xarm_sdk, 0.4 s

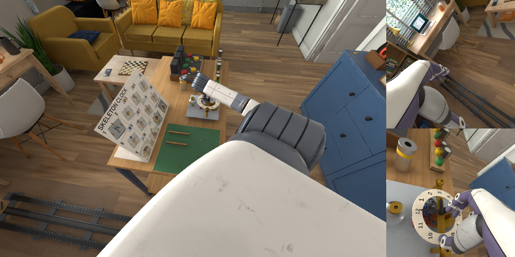R 419 -604 123, 1 -1 -100, 2 -100 1, 43, tips 15 18 124, 25 77 125, 7 75 125, -9 40 66, -22 39 59. L 539 151 493, 0 0 -100, -100 0 0, 96, tips 15 12 123, 21 -106 124, 4 -106 125, -13 -107 122, -28 -104 102. Base. Head -52 55. Camera 94 -57 737, 36 -45 -82, -78 -62 0
right.set_servo_cartesian([419.3, -604.3, 122.5, 179.1, -0.5, 1.2])
right.set_gripper_position(380)
right.move_thumb(14.7, 18.3, 124.1)
right.move_index(24.7, 77.2, 125.5)
right.move_middle(6.6, 75.2, 125.1)
right.move_ring(-9.5, 40.0, 65.7)
right.move_little(-21.6, 39.1, 59.5)
left.set_servo_cartesian([539.1, 150.8, 492.8, 180.0, 0.0, -90.0])
left.set_gripper_position(850)
left.move_thumb(15.1, 12.0, 123.1)
left.move_index(21.1, -105.6, 124.2)
left.move_middle(4.0, -106.2, 125.3)
left.move_ring(-12.5, -106.9, 121.5)
left.move_little(-28.1, -104.4, 102.2)
base.move(0.0, 0.0, 0.0)
head.move(-51.6, 54.9)

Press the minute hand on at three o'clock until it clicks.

right.set_servo_cartesian([420.1, -603.6, 124.3, 179.9, -0.4, 1.4])
right.set_gripper_position(374)
right.move_thumb(14.8, 18.2, 124.1)
right.move_index(23.9, 75.6, 125.8)
right.move_middle(6.5, 75.9, 125.0)
right.move_ring(-9.5, 40.3, 65.3)
right.move_little(-21.3, 38.9, 58.7)
left.set_servo_cartesian([539.3, 150.8, 492.6, 180.0, 0.0, -90.0])
